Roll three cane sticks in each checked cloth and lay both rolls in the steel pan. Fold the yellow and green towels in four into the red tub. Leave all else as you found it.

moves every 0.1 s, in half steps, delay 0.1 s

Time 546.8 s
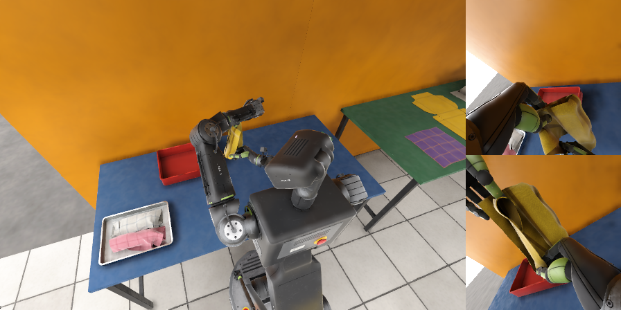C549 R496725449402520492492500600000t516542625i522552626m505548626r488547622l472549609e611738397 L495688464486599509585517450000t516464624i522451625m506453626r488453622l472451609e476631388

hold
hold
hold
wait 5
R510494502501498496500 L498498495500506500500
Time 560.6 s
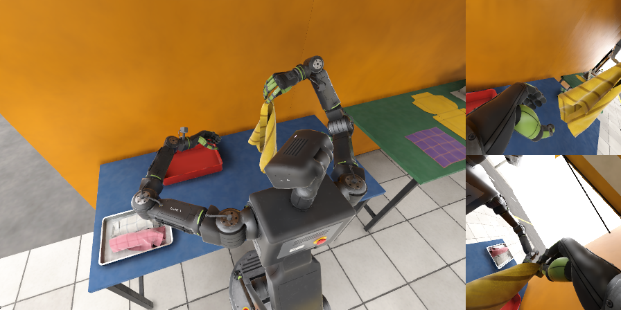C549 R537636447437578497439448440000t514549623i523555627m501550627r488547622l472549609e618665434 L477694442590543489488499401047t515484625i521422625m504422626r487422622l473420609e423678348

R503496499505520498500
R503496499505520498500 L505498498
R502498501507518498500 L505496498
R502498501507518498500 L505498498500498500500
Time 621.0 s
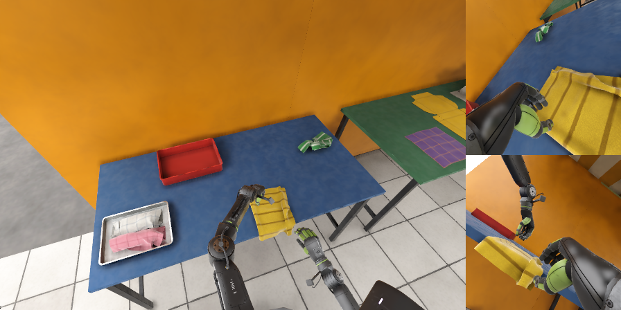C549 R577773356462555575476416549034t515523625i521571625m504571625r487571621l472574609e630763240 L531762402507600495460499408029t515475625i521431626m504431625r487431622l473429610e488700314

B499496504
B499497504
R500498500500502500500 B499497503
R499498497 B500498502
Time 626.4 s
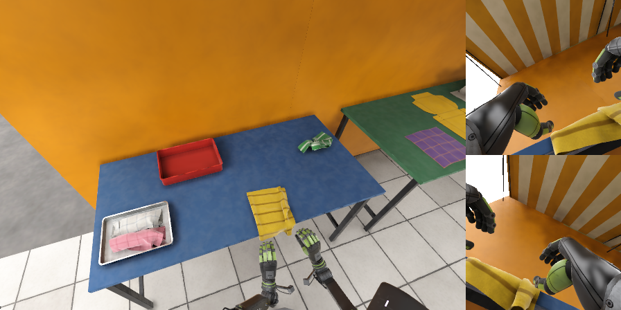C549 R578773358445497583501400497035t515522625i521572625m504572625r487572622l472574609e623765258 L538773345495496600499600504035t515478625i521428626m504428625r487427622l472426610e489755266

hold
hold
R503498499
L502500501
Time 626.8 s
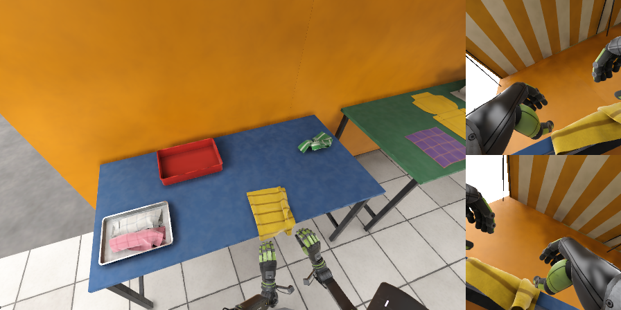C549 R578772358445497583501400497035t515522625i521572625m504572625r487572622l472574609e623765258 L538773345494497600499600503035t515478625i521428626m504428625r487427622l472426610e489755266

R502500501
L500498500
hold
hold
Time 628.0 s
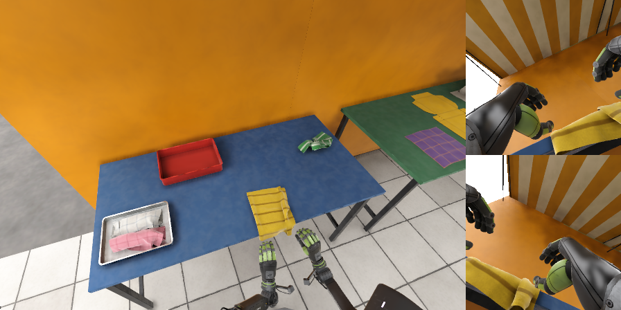C549 R578773358445497583501400497035t515522625i521572625m504572625r487572622l472574609e624769256 L538773346494497600499600503035t515478625i521428626m504428625r487427622l472426610e487758266

Re504526489 Le485518501
Re504530489 Le485522501
Re504532489 Le483524500
Re504532489 Le483524500
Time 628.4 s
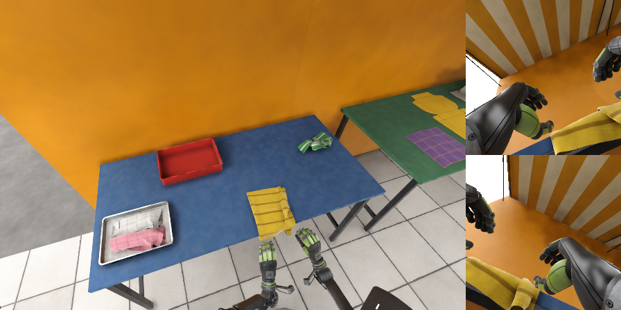C549 R578772358445497583501400497035t515522625i521572625m504572625r487572622l472574609e625775254 L538773346494497600499600503035t515478625i521428626m504428625r487427622l472426610e483762266

Re504534489 Le482526502
R502496501e504538489 Le482528502
Re505540491 L500496500e482530502
Re507540492 Le482530502
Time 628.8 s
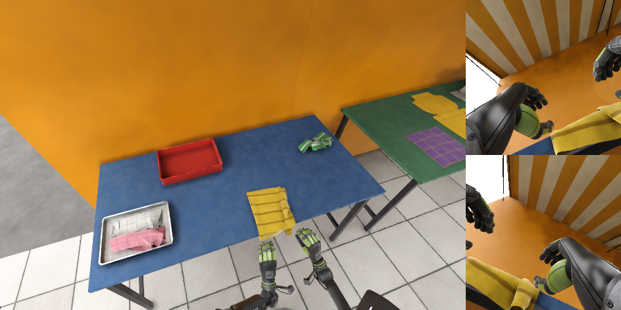C549 R578772358445497583501400497035t515522625i521572625m504572625r487572622l472574609e626784252 L538773346494497600499600503035t515478625i521428626m504428625r487427622l472426610e479768266

Re505540493 Le484530502
Re505540493 Le484530502
Re506540496 L498498499e487530501
R502498501e505540498 Le487530501
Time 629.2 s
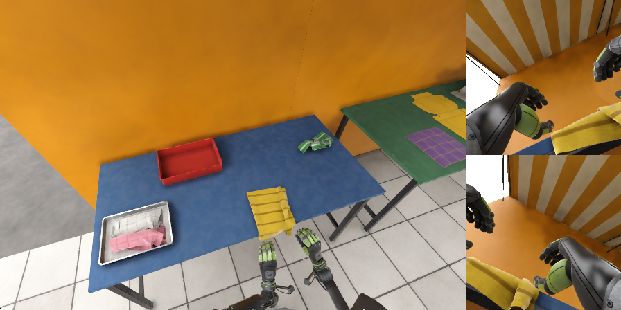C549 R578772358445497583501400497035t515522625i521572625m504572625r487572622l472574609e627790250 L538772346494497600499600503035t515478625i521428626m504428625r487427622l472426610e477773267

Re507540498 Le488530504
Re506540500 Le488532504
Re506540500 Le490532503
Re506540502 Le490532503
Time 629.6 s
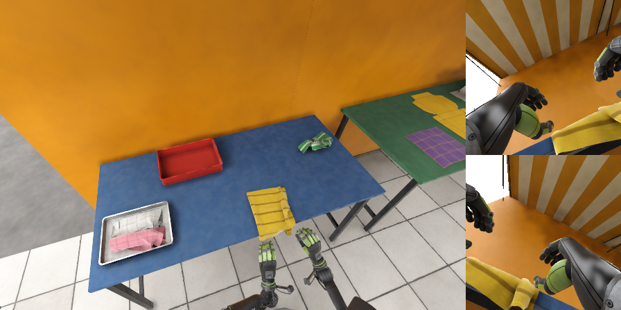C549 R578772358445497583501400497035t515522625i521572625m504572625r487572622l472574609e629801250 L538772346494497600499600503035t515478625i521428626m504428625r487427622l472426610e473782267

Re507540505 Le490530505
Re507540505 L500498500502500501500e492530505
Re508540507 Le492530505
Re507540509 L501500498e492532505
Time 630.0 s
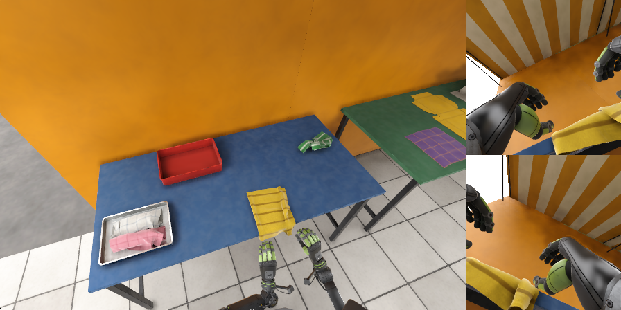C549 R578772358445497583501400497035t515522625i521572625m504572625r487572622l472574609e630808251 L538772346494497600499600503035t515478625i521428626m504428625r487427622l472426610e472786268

Re507542509 Le493532506
Re508542512 Le493532506
Re509540514 Le493532506
Re509540514 Le495532509
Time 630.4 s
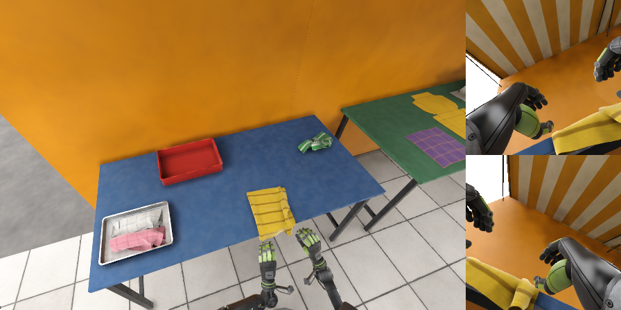C549 R578772358445497583501400497035t515522625i521572625m504572625r487572622l472574609e632819254 L538772345494497600499600503035t515478625i521428626m504428625r487427622l472426610e470795270

R502500501e509540516 Le495532509
Re510540519 Le496532509
Re510536519 L500500500e496528509
R500498500e508530518 Le497524507
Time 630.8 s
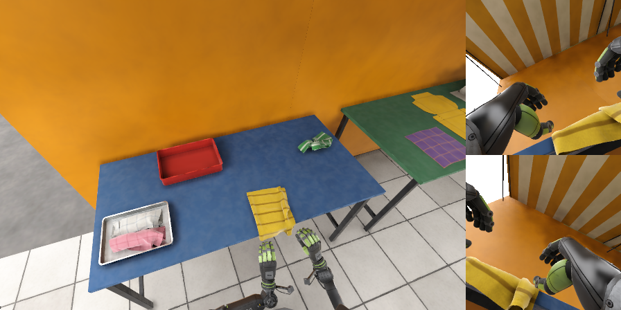C549 R578772358445497583501400497035t515522625i521572625m504572625r487572622l472574609e635827258 L538773345494497600499600503035t515478625i521428626m504428625r487427622l472426610e469802272

Re505524515 Le498520506
Re504520512 Le498516506
Re505518510 L500500500e498514506
Le499512504
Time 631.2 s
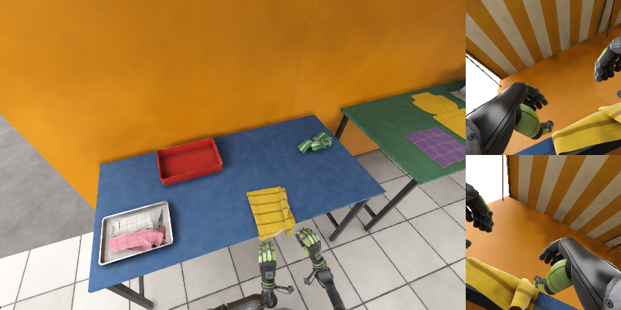C549 R578772358445497583501400497035t515522625i521572625m504572625r487572622l472574609e636831260 L538772345494497600499600503035t515478625i521428626m504428625r487427622l472426610e468805273

hold
Re500508504 L500500500e499508502
Le499508502
hold
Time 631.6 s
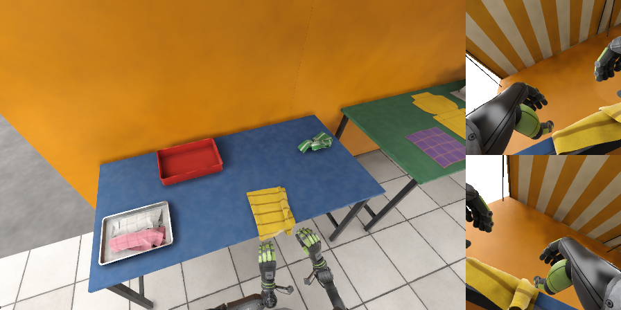C549 R578772358445497583501400497035t515522625i521572625m504572625r487572622l472574609e636834262 L538773345494497600499600503035t515478625i521428626m504428625r487427622l472426610e468807273

hold
hold
hold
R500510500504500501500t500495500i500504500m500504500r500505500l500505500 L502510501504500501500t500504500i500497500m500496500r500497500l500496500
R499522497509500504500t500485500i500514500m500514500r500514500l501512500 L502520501509500504500t500507500i500493500m500493500r500494500l500493500
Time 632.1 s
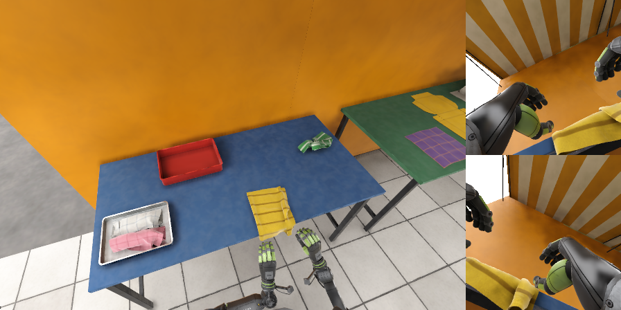C549 R578772358445497583501400497035t515522625i521572625m504572625r487572622l472574609e636834263 L538772345494496600499600503035t515478625i521428626m504428625r487427622l472426610e468808274

R499534497516498504500m500514500 L503532499515502506500
R497542497521498506500r500510500e447504475 L503538499520502508500
R496544499523498507500l500502500e444502485 L504540501522502509500
R494542500521496506500e458500497 L503540503520504508500
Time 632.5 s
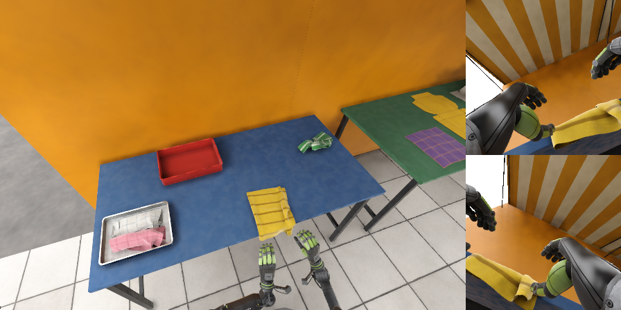C549 R578778357445485582505401485062t515508625i521585625m504586625r487586622l473586609e628835258 L538778345496485599495599514048t515484625i521422626m504422625r487422622l472419610e468809272

R494538500521496506500l500501500e480498512 L503538503520504508500
R496536500521498506500l500502500e494500521 L501534503521502506500
R497532503523498507500e495500528 L500532504521502506500
R496530505523498507500e497498535 L501530509520502508500
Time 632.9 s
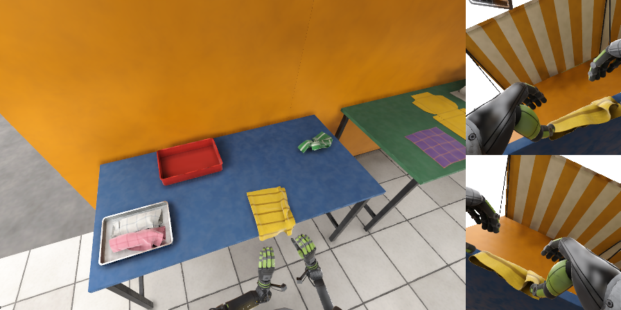C549 R576788357444468576510406468065t515507624i521586625m504587625r487587622l473589609e622835261 L539787345499467594489594533048t515485625i521421626m504421625r487421622l472419610e471810274

R495528509521500506500e493496540 L499528513520500508500
R494528510521500506500e491494544 L497528514520500508500
R494522510519498505500 L497524514519500507500
R494516510516498504500 L497518514515500506500
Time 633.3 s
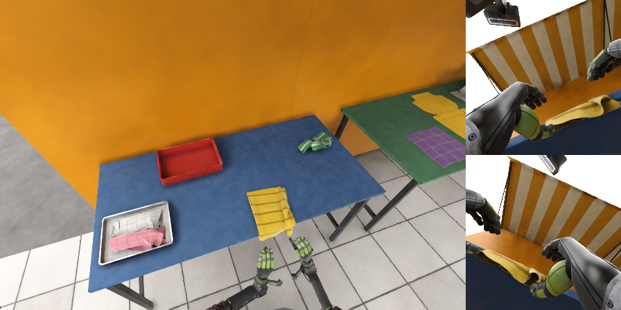C549 R575793358446454570515412454065t515507624i521586625m504587625r487587622l473589609e621834268 L539792347502454589485588546048t515485625i521421626m504421625r487421622l472419610e474810277

R496512509511498504500 L498512510511502504500
R498508506507500503500 L500508506509502504500
R499504502504500501500
hold
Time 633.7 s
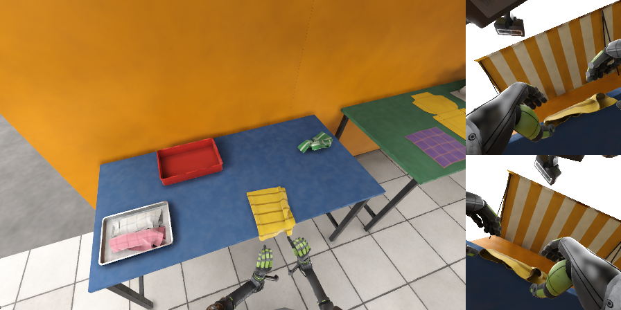C549 R575796360446446565518418446065t515507624i521586625m504587625r487587622l473589609e618833275 L538795349505446584482582554048t515485625i521421626m504421625r487421622l472419610e477811280

L500498500
hold
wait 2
R499498502 L499498502502498501500
R498496506502500501500 L498496506504498501500
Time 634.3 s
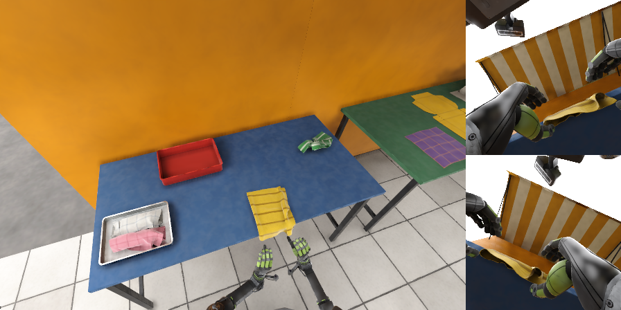C549 R574796360446446565518418446065t515507624i521586625m504587625r487587622l473589609e618833275 L538795350505446584482582554048t515485625i521421626m504421625r487421622l472419610e477811280

R496496509504500500500 L496494509506500502500
R496496509506500500500 L498494510507500503500
R496496511 L498494510508500501500
R496496509504500501500 L498494510508500501500
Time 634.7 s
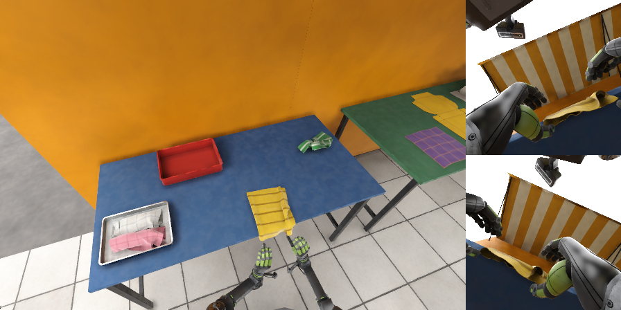C549 R574795362447443563518420443065t515507624i521586625m504587625r487587622l473589609e617831279 L537794352506442581480579558048t515485625i521421626m504421625r487421622l472419610e479810282

R496496509504500501500 L496496509507500503500
R496494509504500501500 L496496509507500503500
R496494509504500501500 L496494509506500502500
R496494509506500502500 L498494510506500502500
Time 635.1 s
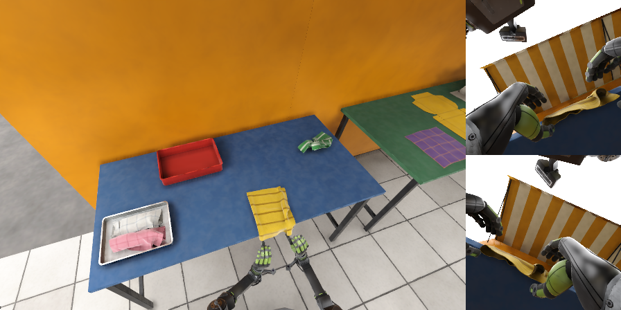C549 R573795364447441561519422441065t515507624i521586625m504587625r487587622l473589609e616830283 L536793354507437578479575563048t515485625i521421626m504421625r487421622l472419610e480809284

R496494509 L498494510507500503500
R496494509504500501500 L498494510507500503500
R496494509 L496494509
R496494509504500501500 L496494509504500501500
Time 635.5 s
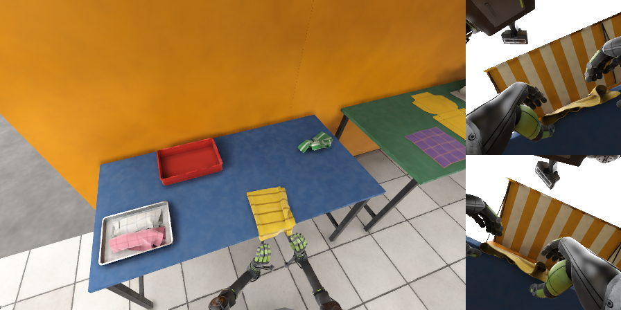C549 R572794366448439559520423439065t515507624i521586625m504587625r487587622l473589609e615829286 L536792356508434575478572566048t515485625i521421626m504421625r487421622l472419610e482808286

R497494507 L496494509504500501500
R497494507502500501500 L498494510504500501500
R497492507504500501500 L499492508504500500500
R497492507 L497492507504500500500
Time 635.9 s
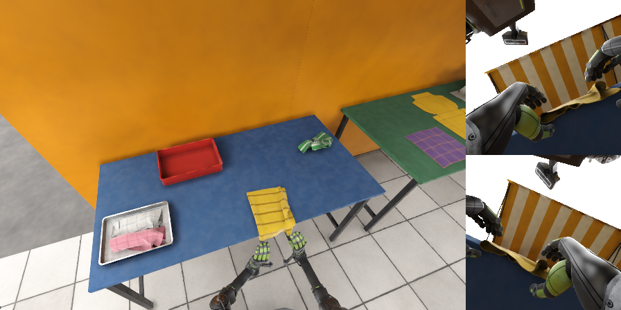C549 R571793369448437558521425437065t515507624i521586625m504587625r487587622l473589609e613827290 L535791358508432573477570568048t515485625i521421626m504421625r487421622l472419610e483808288

R497492507502500501500 L497492507504500501500
R497490507504500500500 L499490508504500501500
R498488506 L500490506504500501500
R500488504 L499488502
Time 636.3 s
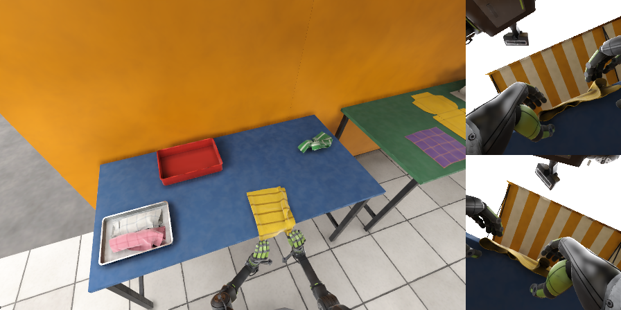C549 R570791370449435556521427435065t515507624i521586625m504587625r487587622l473589609e612825293 L534789360509430571477567570048t515485625i521421626m504421625r487421622l472419610e484807290

R500488500 L500488500
R500488500 L500488500
R500490500 L500488500
R501492498
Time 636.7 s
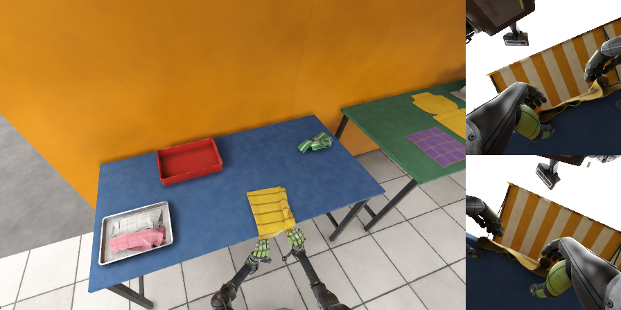C549 R570789371448435556521427435065t515507624i521586625m504587625r487587622l473589609e612825293 L534788360509429570477567570048t515485625i521421626m504421625r487421622l472419610e483806290

L501496498
R501498498
hold
hold
hold
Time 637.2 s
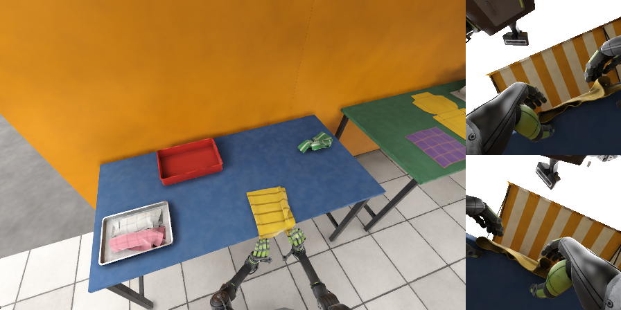C549 R570788371448435556521427435065t515507624i521586625m504587625r487587622l473589609e612825293 L534787360509429570477567570048t515485625i521421626m504421625r487421622l472419610e483806290

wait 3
L503496497
hold
L501498498
hold
Rt500505500i500495500m500495500r500495500l500497500 Lt500492500i500506500m500505500r500506500l500503500
hold
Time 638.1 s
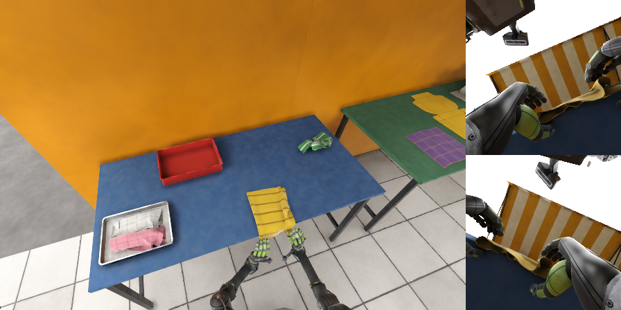C549 R570789371448435556521427435064t515507624i521586625m504587625r487587622l473589609e612825293 L534787360509429570477567570048t515484625i521421626m504422625r487421622l472419610e483806290

R501496498i500495500m500495500r500495500l500497500 Li500506500m500505500l500503500
Rt500504500i500495500m500495500r500495500l500496500 Lt500495500i500507500m500505500r500506500l500503500
Rt500504500i500495500m500495500r500495500 Lt500495500i500507500m500505500r500506500l500503500
Rt500504500i500495500m500495500r500495500l500496500 Li500507500m500505500r500506500l500503500
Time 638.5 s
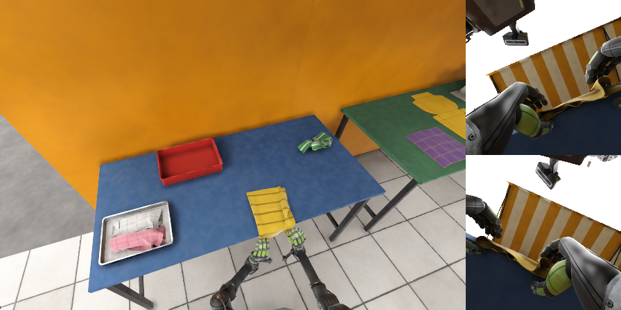C549 R570788371448435556521427435051t515513625i521578625m504579625r487579622l473583610e612825293 L534787360509429570477567570030t515475625i521431626m504429625r487430622l472424610e483806290

Rt500504500i500495500m500495500r500495500l500497500 Lt500495500i500507500m500505500r500506500l500504500
Rt500504500i500495500m500495500r500495500l500497500 Lt500495500i500507500m500505500r500506500l500504500
Rt500504500i500495500m500495500r500495500l500497500 Lt500495500i500507500m500505500r500506500l500504500
Rt500504500i500495500m500495500r500495500l500497500 Lt500495500i500507500m500505500r500506500l500504500
